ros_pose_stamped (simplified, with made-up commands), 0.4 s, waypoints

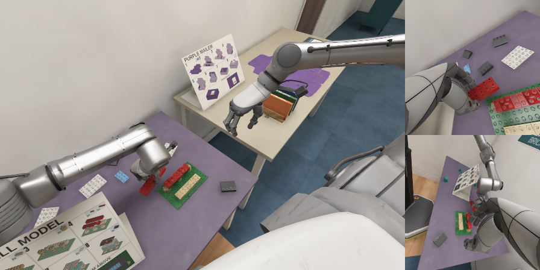R 408 -382 326, -2 0 -100, 24 97 -1, 42, tips 14 21 134, 26 80 136, 7 80 136, -11 43 71. L 529 -76 108, -15 -8 -99, -85 -50 17, 26, tips 15 -30 134, 26 -72 135, 6 -73 135, -12 -46 60. Base. Camera 121 -45 778, 55 -35 -75, -54 -84 0
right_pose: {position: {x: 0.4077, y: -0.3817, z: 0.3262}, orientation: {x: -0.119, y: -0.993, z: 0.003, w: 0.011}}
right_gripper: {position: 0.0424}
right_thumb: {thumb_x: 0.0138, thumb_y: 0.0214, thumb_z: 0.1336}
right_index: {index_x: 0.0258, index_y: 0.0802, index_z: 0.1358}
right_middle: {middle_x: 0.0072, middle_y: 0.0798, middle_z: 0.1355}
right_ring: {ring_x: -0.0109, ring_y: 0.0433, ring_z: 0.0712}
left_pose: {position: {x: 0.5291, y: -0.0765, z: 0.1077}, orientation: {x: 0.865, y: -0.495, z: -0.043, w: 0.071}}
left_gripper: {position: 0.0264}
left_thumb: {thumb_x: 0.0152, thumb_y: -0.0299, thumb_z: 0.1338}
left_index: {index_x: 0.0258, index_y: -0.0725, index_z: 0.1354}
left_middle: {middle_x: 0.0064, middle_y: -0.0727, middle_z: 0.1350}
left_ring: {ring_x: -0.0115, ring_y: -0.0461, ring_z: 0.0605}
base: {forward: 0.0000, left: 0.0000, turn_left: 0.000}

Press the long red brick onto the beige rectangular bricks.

right_pose: {position: {x: 0.4079, y: -0.3819, z: 0.3261}, orientation: {x: -0.119, y: -0.993, z: 0.002, w: 0.011}}
right_gripper: {position: 0.0423}
right_thumb: {thumb_x: 0.0135, thumb_y: 0.0215, thumb_z: 0.1335}
right_index: {index_x: 0.0258, index_y: 0.0808, index_z: 0.1360}
right_middle: {middle_x: 0.0072, middle_y: 0.0799, middle_z: 0.1356}
right_ring: {ring_x: -0.0108, ring_y: 0.0433, ring_z: 0.0713}
left_pose: {position: {x: 0.4841, y: -0.1617, z: 0.0954}, orientation: {x: 0.820, y: -0.566, z: -0.047, w: 0.070}}
left_gripper: {position: 0.0119}
left_thumb: {thumb_x: 0.0152, thumb_y: -0.0540, thumb_z: 0.1259}
left_index: {index_x: 0.0236, index_y: -0.0597, index_z: 0.1322}
left_middle: {middle_x: 0.0066, middle_y: -0.0616, middle_z: 0.1302}
left_ring: {ring_x: -0.0116, ring_y: -0.0462, ring_z: 0.0605}
